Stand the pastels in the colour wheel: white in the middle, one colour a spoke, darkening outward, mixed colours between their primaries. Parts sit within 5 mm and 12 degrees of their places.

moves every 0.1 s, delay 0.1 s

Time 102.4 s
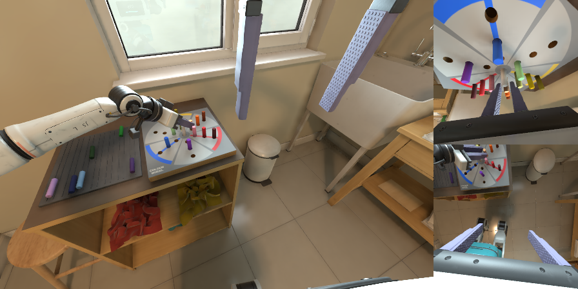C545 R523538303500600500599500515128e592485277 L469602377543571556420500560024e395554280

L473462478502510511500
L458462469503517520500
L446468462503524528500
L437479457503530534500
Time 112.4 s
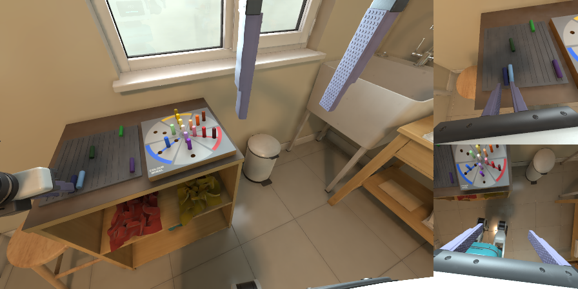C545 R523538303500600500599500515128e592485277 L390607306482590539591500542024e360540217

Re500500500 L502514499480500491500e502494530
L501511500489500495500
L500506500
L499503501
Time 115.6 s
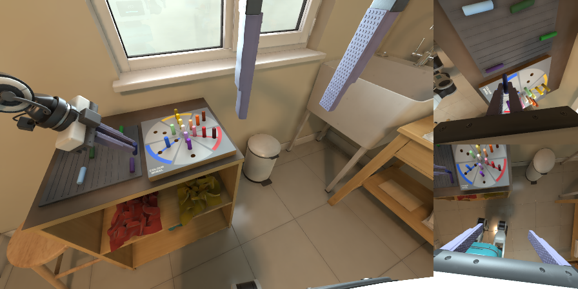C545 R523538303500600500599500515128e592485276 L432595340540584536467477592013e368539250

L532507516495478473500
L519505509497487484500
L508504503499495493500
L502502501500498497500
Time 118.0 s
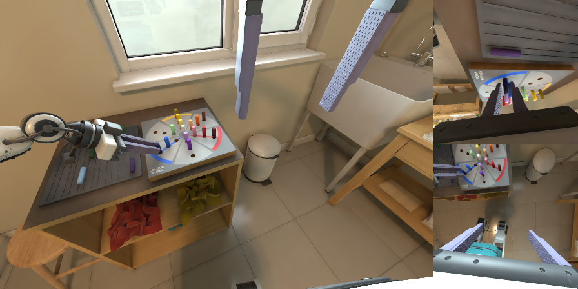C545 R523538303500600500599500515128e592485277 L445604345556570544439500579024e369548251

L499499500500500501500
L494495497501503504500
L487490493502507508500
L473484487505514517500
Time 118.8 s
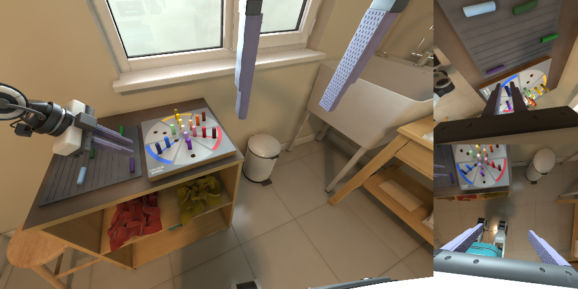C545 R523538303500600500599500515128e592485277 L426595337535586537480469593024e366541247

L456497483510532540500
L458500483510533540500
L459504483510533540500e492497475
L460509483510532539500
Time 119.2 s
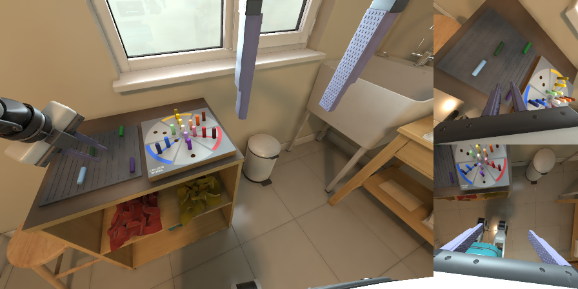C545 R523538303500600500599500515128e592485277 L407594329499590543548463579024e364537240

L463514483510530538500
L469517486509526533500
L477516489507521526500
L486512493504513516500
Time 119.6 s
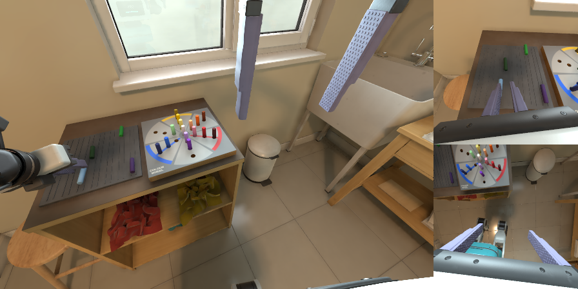C545 R523538303500600500599500515128e592485277 L392601322476575561589491545024e361540225

L494508497502506508500
L498504499
hold
L500501500500500500500
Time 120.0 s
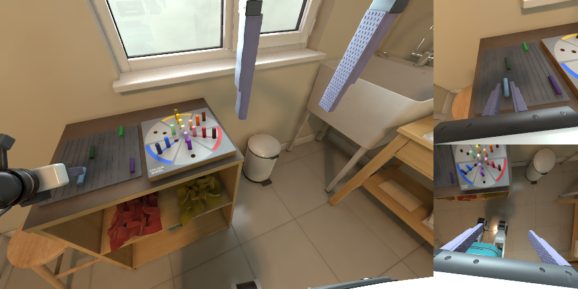C545 R523538303500600500599500515128e592485277 L389604321474571566593501537024e360542219

hold
L500500500
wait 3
L499499501
hold
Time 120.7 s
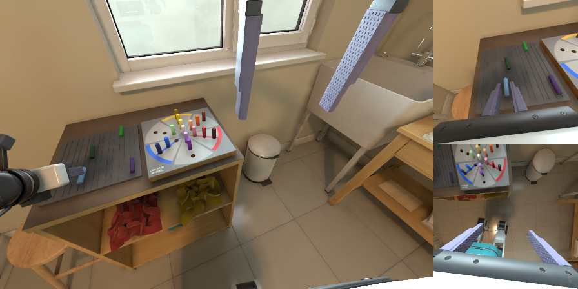C545 R523538303500600500599500515128e592485277 L389604321474571566593501536024e360542219

hold
hold
L500506500500501500500
L499511500
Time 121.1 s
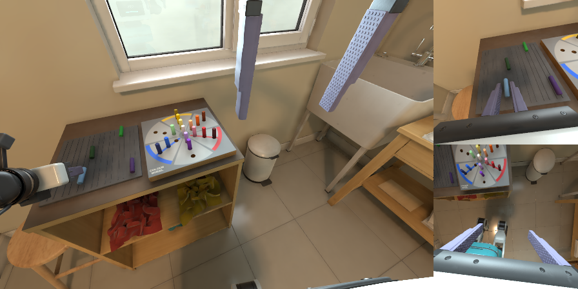C545 R523538303500600500599500515128e592485277 L389604321474570566593501536024e360542219

L499514500500501499500
L500513500
L500510500
L500507500500501500486
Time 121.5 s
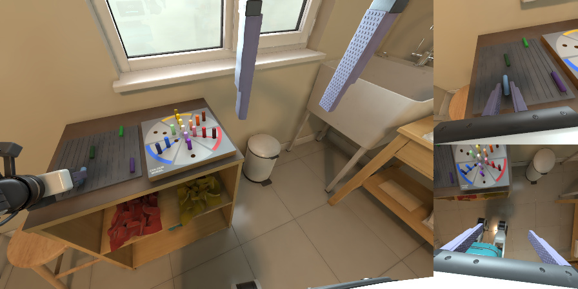C545 R523538303500600500599500515128e592485277 L389609321475571566594500535024e360543219

L500504500
hold
hold
hold
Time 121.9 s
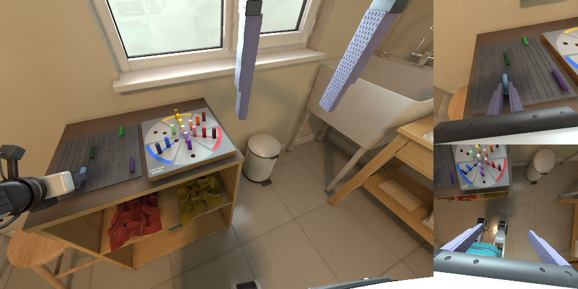C545 R523538303500600500599500515128e592485277 L389611321476571566594500534014e360543219

hold
L501499500500499500496
L502494502500498499500
L506486505499496496500
L518476512498489487500
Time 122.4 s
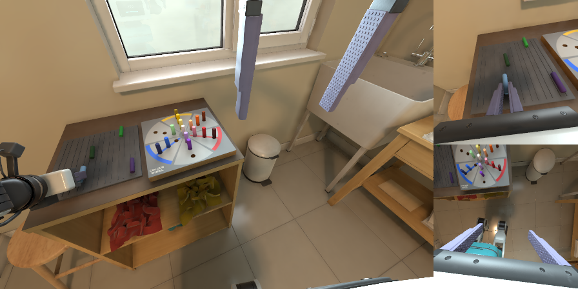C545 R523538303500600500599500515128e592485277 L390609321475571566593499537014e361543220

L531468521497481478500
Re500500499 L542464528495473470500e511483555
L552462532494468463500
L557467534494466461500
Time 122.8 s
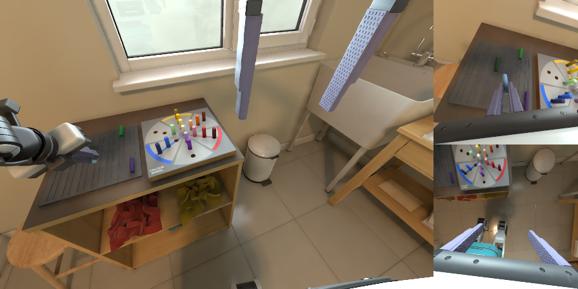C545 R523538303500600500599500515128e592485276 L405594332484582554570470565014e363538236

L559476534494465460500
L559487533495464459500
L559497533495464459500e518506529
L558504533495465459500
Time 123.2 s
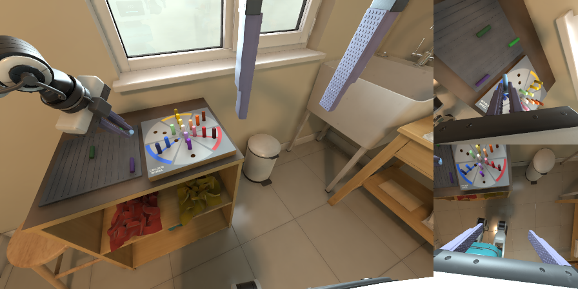C545 R523538303500600500599500515128e592485276 L431585346512589544500455589014e373535258

L556506532495465460500
L547512526496466462500
L535517519496469466500
L520521509497478474500
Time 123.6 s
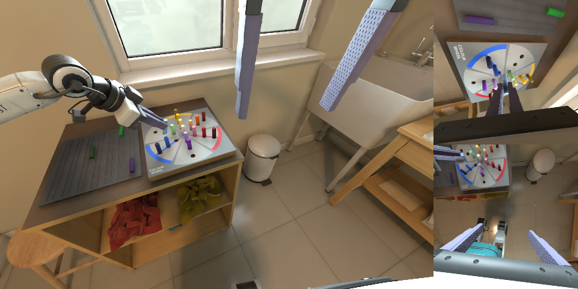C545 R523538303500600500599500515128e592485276 L453589359537578550435483574014e380542268

L508521502499486483500
L501517499500492492500
L499512499
L499507500500500500500
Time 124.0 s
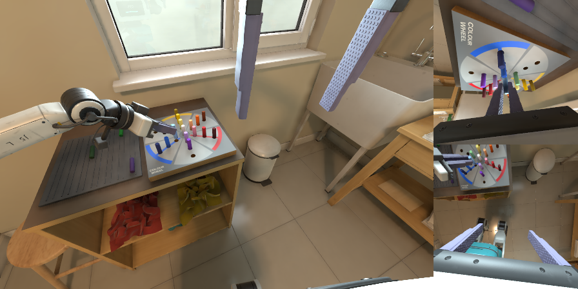C545 R523538303500600500599500515128e592485276 L457597361543571556420500560014e379550266

hold
hold
hold
L499502500
L499505500
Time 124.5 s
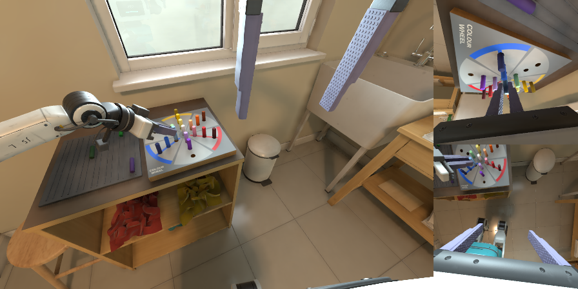C545 R523538303500600500599500515128e592485276 L457598361543571556420500561014e379551266

L499509500
L500512500
L500511500
L500508500500500500510
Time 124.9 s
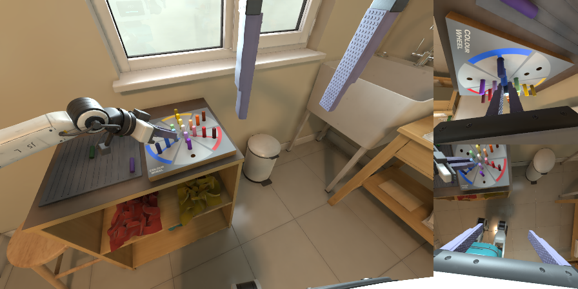C545 R523538303500600500599500515128e592485276 L457602361543571556420500561014e379553265

L500504500
L500504500
hold
hold
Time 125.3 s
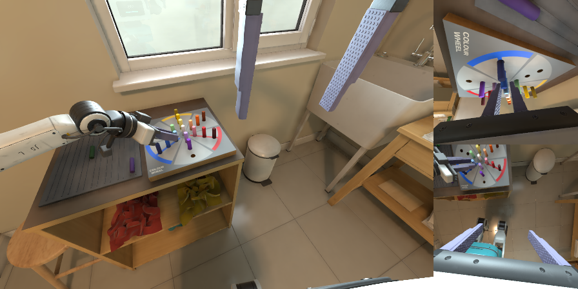C545 R523538303500600500599500515128e592485276 L457604361543571556420500561024e379554265

hold
L500499499
L498494497
L495487495500501501500
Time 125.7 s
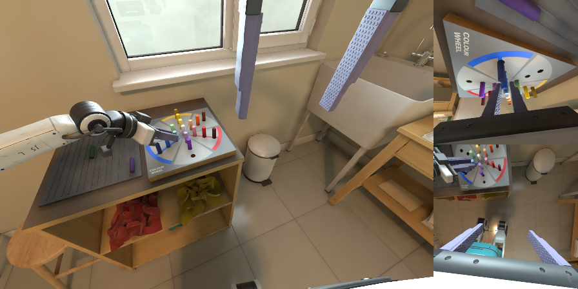C545 R523538303500600500599500515128e592485276 L457603360543571556420500561024e379554265

L491479490501504505500
L487473486501509511500
L483477483502518520500
L480485482503525528500e497475499
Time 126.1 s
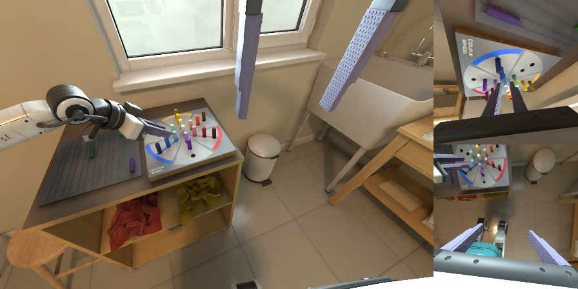C545 R523538303500600500599500515128e592485276 L452594356539575553428489569024e376549263

L478492482504529533500e500476503
L478495482505532536500e503479504
L478498482505533538500e504480504
L478497483505533538500
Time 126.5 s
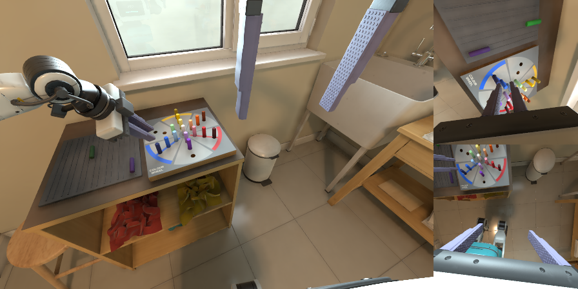C545 R523538303500600500599500515128e592485276 L441590346516588545488456589024e376536264

L480497482505533538500
L481497482505533538500
L481499482504533538500
L482503482504532537500
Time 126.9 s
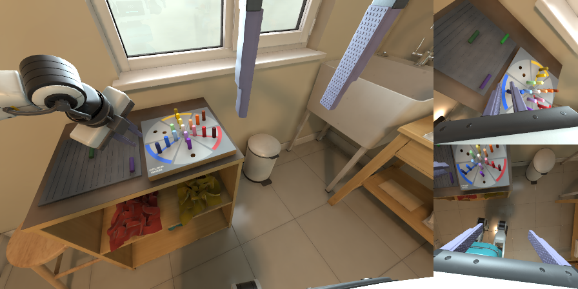C545 R523537303500600500599500515128e592485276 L433588340492586550550460577024e377531263

L484512483505530535500
L487520485504526531500
L491525489502519522500
L495526493501513514500
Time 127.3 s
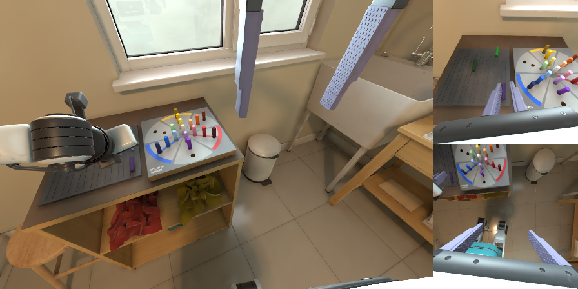C545 R523537303500600500599500515128e592485276 L426596332475573564591495542024e375532261

L497522496501506507500e500507502
L499515498
L500507500500500500500
L500503500
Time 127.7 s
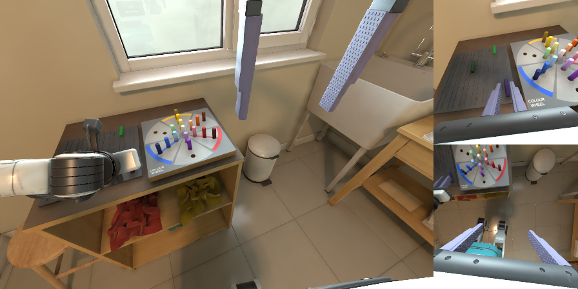C545 R523538303500600500599500515128e592485276 L426604331474571566593500537024e375535262

hold
hold
L501505500
L501510501
L500513501500499500500
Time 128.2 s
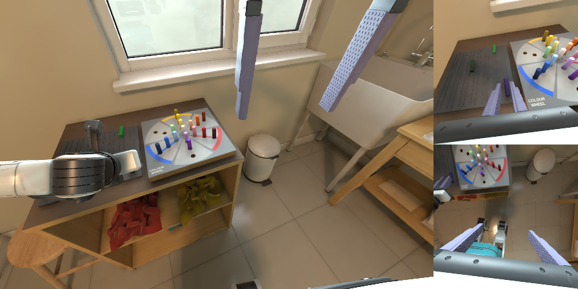C545 R523538303500600500599500515128e592485276 L426605331474571566593500537024e375536262

L500513500
L500510500
L500507500500500500486
hold
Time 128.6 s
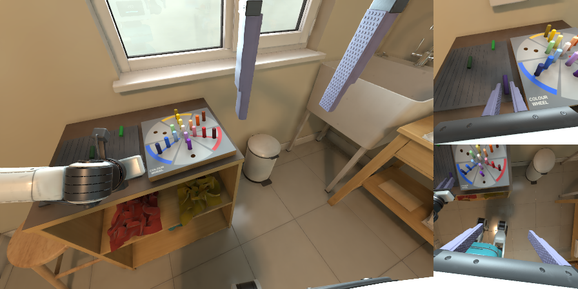C545 R523538303500600500599500515128e592485276 L426610331473571566593500537024e376538264

hold
hold
hold
hold
hold
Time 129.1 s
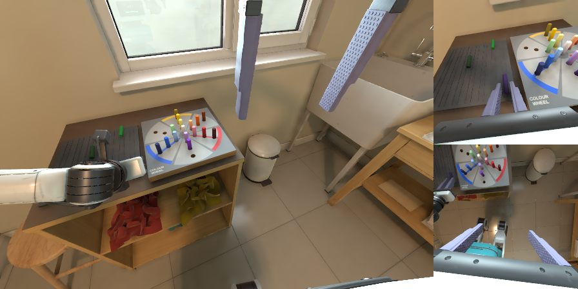C545 R523538303500600500599500515128e592485276 L426611331473571566593500537024e376539264

hold
L500499500500500499500
L503494501499497496500
L507487502498493492500
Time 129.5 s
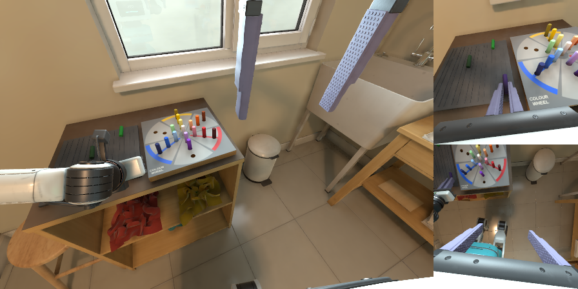C545 R523538303500600500599500515128e592485276 L426610331474571565592499538013e376539263

L515477504495486483500
L523468507493479474500
L531463508491473467500
L535463508490469463500
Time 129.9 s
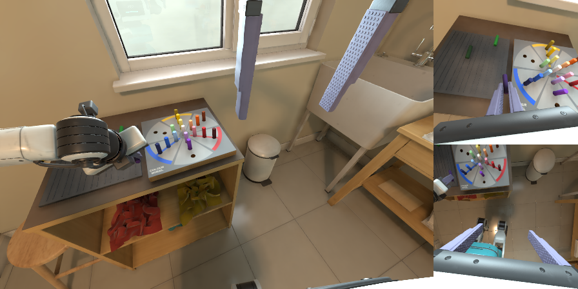C545 R523538303500600500599500515128e592485276 L434599334482583553576477561013e378535265

L538468508490468461500e506494506
L539477508490469461500e504500504
L541490508490469461500
L541503507490468460500
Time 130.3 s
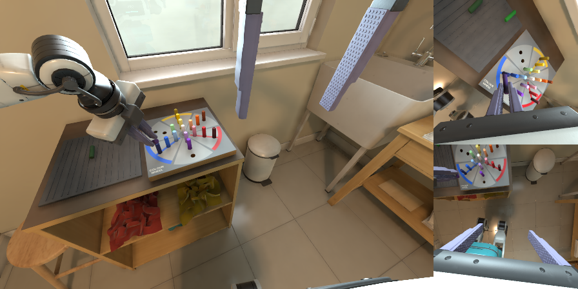C545 R523538303500600500599500515128e592485276 L451586337514592537517461590013e381532268

L540513508490468461500
L538519508490469462500
L534521506492473467500
L528519504494479474500
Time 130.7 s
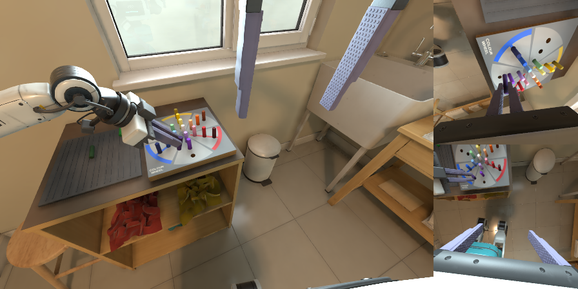C545 R523538303500600500599500515128e592485276 L468592341547580538455485588013e380543267

L517514502496487484500
L508509501498494492500
L503505500
hold
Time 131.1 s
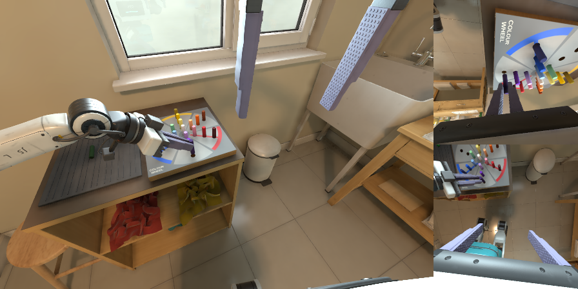C545 R523538303500600500599500515128e592485276 L475597342556571543439501579013e379552265

hold
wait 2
L499502499
L499505499
L500510500
